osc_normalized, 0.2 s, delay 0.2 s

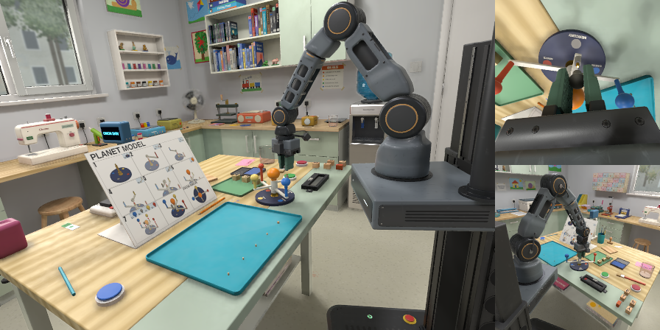R 399 -178 122, 0 1 -100, -77 64 0, 18. Base. Camera 349 844 437, 18 -94 -28, -98 -17 -8

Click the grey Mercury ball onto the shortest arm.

[0.000, 0.000, -0.026, 0.000, 0.000, 0.000, 1.00, 0.000, 0.000, 0.000]
